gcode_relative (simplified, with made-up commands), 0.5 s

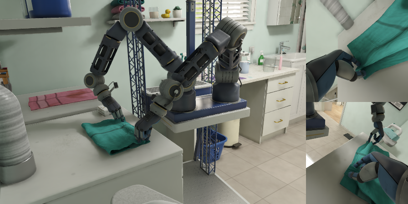R 198 -452 18, -5 30 -95, 99 16 0, 8, tips 13 25 104, 13 54 105, 6 36 60, -8 34 54. L 438 -430 18, -17 -4 -98, -24 97 0, 9, tips 12 -23 104, 14 -52 104, 6 -37 59, -9 -34 53. Camera 1203 -679 427, -89 34 -31, 38 93 -5

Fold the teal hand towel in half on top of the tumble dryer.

T1 G91 G1 X-6.7 Y-1.3 Z0.6 A0.0 B0.0 C0.0 S27.7
T1 M100 (thumb) 0.1 -6.4 -0.2
T1 M100 (index) -0.2 10.1 -0.5
T1 M100 (middle) -0.5 0.3 1.4
T2 G91 G1 X-1.6 Y6.5 Z1.1 A0.0 B0.0 C0.0 S25.7
T2 M100 (thumb) -0.2 4.3 -0.2
T2 M100 (index) -1.2 -11.3 -0.7
T2 M100 (middle) 0.0 0.1 2.2
